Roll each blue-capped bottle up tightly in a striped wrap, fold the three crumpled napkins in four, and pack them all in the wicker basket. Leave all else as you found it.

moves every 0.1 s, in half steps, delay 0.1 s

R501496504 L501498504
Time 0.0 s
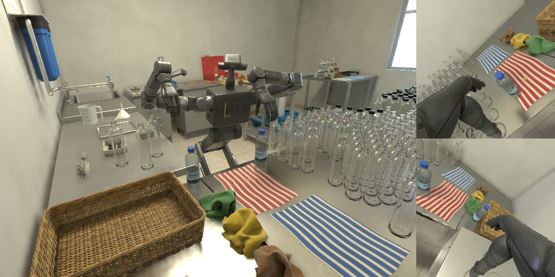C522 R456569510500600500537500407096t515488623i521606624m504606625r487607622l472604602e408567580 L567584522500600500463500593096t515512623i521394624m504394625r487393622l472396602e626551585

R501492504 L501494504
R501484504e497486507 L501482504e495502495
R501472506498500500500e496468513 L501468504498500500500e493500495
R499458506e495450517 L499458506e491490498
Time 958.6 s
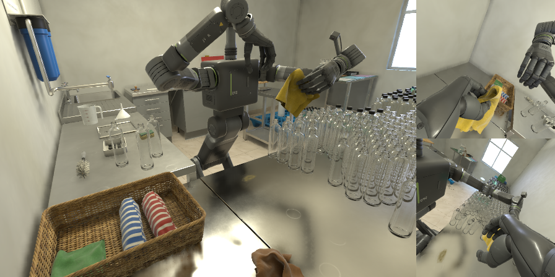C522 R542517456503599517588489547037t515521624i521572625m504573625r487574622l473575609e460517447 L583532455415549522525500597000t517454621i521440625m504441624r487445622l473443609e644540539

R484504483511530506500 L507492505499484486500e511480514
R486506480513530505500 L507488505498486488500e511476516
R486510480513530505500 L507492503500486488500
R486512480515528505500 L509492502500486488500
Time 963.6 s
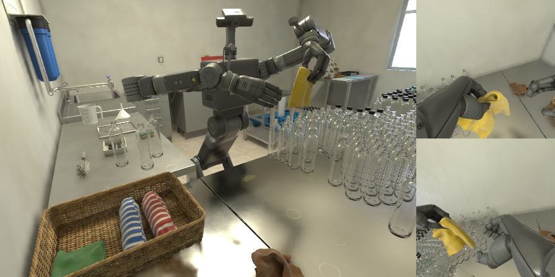C522 R555538441579543544549500413043t515518624i521576626m504576625r487576622l473578609e430532463 L588527454461589476448500585000t515453621i519440626m504443624r487447622l472445609e643502548

R533484514509512482500t500499500i500501500m500501500l500501500
R533486514507510486500t500499500
R536490515506506491500
R536492515503504493500
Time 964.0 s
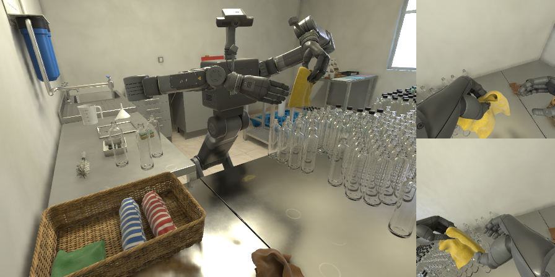C522 R561535443587530540542500409045t515517624i521577626m504577626r487577622l473579609e433531460 L588527454461589476448500585000t515453621i519440626m504443624r487447622l472445609e643502548

R536498517
R536500517
R536502517
R536504517
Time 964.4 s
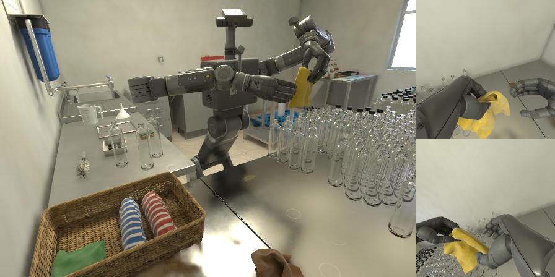C522 R568534446588527539540500408045t515517624i521577626m504577626r487577622l473579609e439532456 L588527454461589476448500585000t515453621i519440626m504443624r487447622l472445609e643502548

R534506518
R532508518
R532510518
R530512518
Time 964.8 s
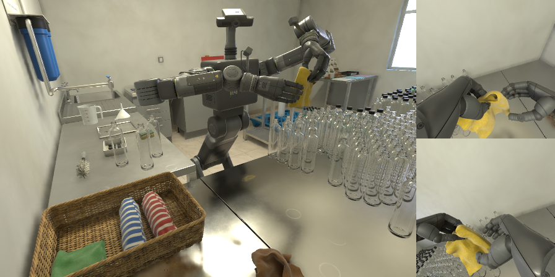C522 R575536448588527539540500408045t515517624i521577626m504577626r487577622l473579609e446534452 L588527454461589476448500585000t515453621i519440626m504443624r487447622l472445609e643502548

R526510517
R519508513
R514506509
R507504507
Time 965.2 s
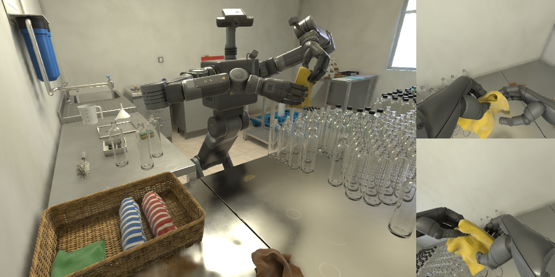C522 R581538451588527539540500408045t515517624i521577626m504577626r487577622l473579609e451537449 L588527454461589476448500585000t515453621i519440626m504443624r487447622l472445609e643502548

Re506494499
hold
hold
hold
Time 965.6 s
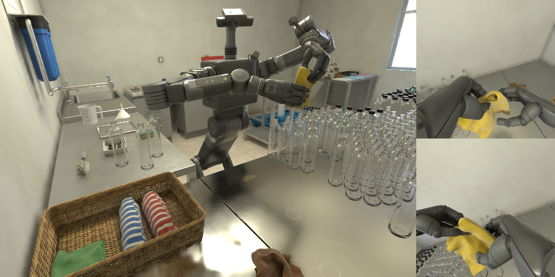C522 R581539451588527539540500408045t515517624i521577626m504577626r487577622l473579609e452536448 L588527454461589476448500585000t515453621i519440626m504443624r487447622l472445609e643501548

Rt500502500i500499500m500499500r500498500l500498500
Rt501508499i499496499m500498499
Rt500502500i500498500m500499500
Rt500507499i500496499m500497499
Rt499500500i500498500m500496500r500497500l499497500
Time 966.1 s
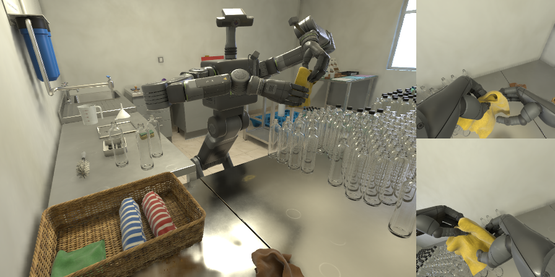C522 R581539451588527539540500408038t516522624i521574625m504576625r487575622l473577609e452536448 L588527454461589476448500585000t515453621i519440626m504443624r487447622l472445609e643501548

Rt500506500i500497500m500499500r500495500l499494500
Rt500498501i500500501m500499501r500498500l500499500
R500498502t500503500i500498500m500499500r500496500l500496500
Rt501510498i500494499m500496499r500496500l500496500
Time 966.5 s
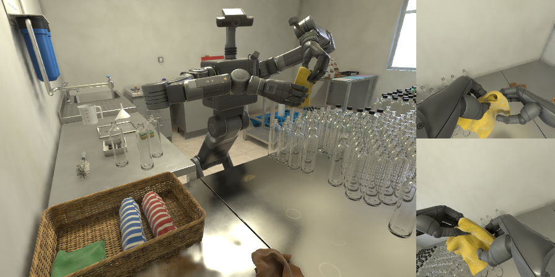C522 R581539451588527539540500408033t515525624i521572625m504573625r487571622l472573609e452536448 L588527454461589476448500585000t515453621i519440626m504443624r487447622l472445609e643501548

Rt500499500i500499500m500499500r500498500l500498500
Rt500504500i500497500m500498500r500497500l500497500
Rt499494501i500501500r500502500l500502500
Rt500499501i500498500m500496500r500499500l500499500
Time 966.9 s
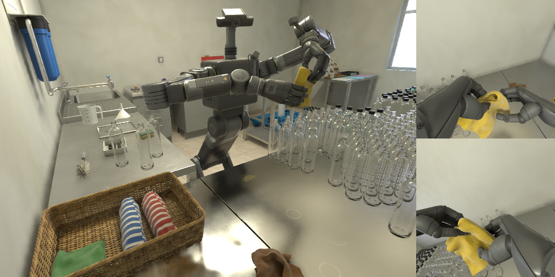C522 R581539451588527539540500408026t515528624i521568625m504570625r487568622l472570609e452536448 L588527454461589476448500585000t515453621i519440626m504443624r487447622l472445609e643501548

Rt500502500m500499500r500497500l500496500
R502498502t500501500i500500501m500499500r500499500l500499500
Rt500504499i500499500m500499500r500496500l500496500
Rt501510498i500495499m500497500l500497500
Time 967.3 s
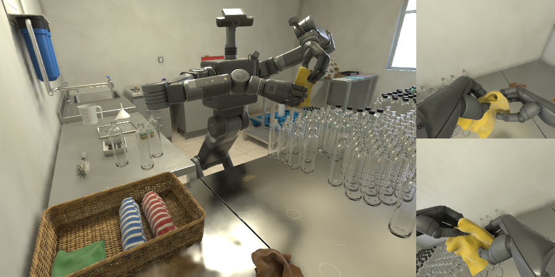C522 R582539451588527539540500408025t515528624i521568626m504568625r487566622l472568609e452536448 L588527454461589476448500585000t515453621i519440626m504443624r487447622l472445609e643501548

Rt500501501i500497500m500496501r500499500l500499500
Rt500504499i500496499m500499499r500498500l500498500
Rt499495501i500500501m500499500r500501500l500501500
Rt500499500m500499500r500496500l500496500
Rt500505499i500497500m500497500r500496500l500496500
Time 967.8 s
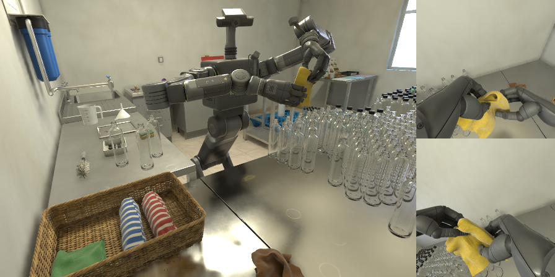C522 R582539451588527539540500408016t515533623i521563625m504565625r487563622l472565609e452536448 L588527454461589476448500585000t515453621i519440626m504443624r487447622l472445609e643501548

Rt500501501i500498500m500497500r500499500l500499500
Rt500505499i500495499r500497500l500497500
Rt500498501i500498500r500499500l500499500
R502498502t500502500i500498500r500496500l500497500
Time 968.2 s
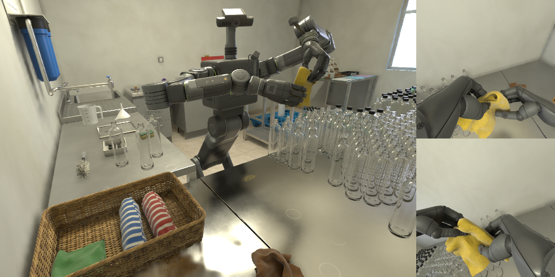C522 R582539451588527539540500408012t515534624i521561625m504562625r487561622l472562609e452536448 L588527454461589476448500585000t515453621i519440626m504443624r487447622l472445609e643501548

Rt501509497i500495498m500497499l500497500
Rt500501500i500499500m500499500r500499500l500499500
Rt500505498i500497499m500498499r500498500l500498500
Rt501513496i499493498m500496499l500498500
